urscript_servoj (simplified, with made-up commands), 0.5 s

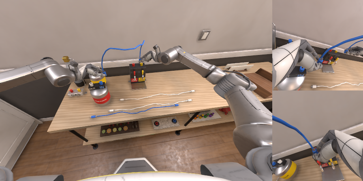R joints 60 49 -48 81 -114 35 -103, 787 -82 306, 21 81 -54, 97 -26 0, 5, tips 16 33 135, 17 61 136, 7 48 67, -11 47 60. L joints 53 78 -54 111 -117 24 -84, 634 179 303, 21 -81 -55, -97 -26 0, 6, tips 16 -33 135, 17 -61 135, 7 -49 68, -11 -47 60. Torso joints 785. Base. Camera 134 -11 663, 68 -3 -73, -5 -100 0
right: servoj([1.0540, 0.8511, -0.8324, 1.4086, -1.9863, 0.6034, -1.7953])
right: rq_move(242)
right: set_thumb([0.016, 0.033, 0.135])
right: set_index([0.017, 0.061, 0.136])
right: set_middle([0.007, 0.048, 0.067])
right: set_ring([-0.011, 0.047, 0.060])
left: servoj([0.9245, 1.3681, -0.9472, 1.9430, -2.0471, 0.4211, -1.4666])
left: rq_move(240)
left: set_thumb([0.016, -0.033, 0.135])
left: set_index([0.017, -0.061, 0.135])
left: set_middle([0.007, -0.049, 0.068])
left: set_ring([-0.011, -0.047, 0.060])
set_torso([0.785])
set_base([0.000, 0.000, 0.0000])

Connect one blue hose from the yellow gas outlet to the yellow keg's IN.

right: servoj([1.0535, 0.8529, -0.8317, 1.4113, -1.9874, 0.6043, -1.7927])
right: rq_move(255)
right: set_thumb([0.022, 0.054, 0.128])
right: set_index([0.021, 0.042, 0.128])
right: set_middle([0.007, 0.049, 0.067])
left: servoj([0.9236, 1.3698, -0.9451, 1.9470, -2.0488, 0.4229, -1.4635])
left: rq_move(255)
left: set_thumb([0.017, -0.054, 0.128])
left: set_index([0.021, -0.043, 0.127])
set_base([0.026, 0.125, 0.0467])
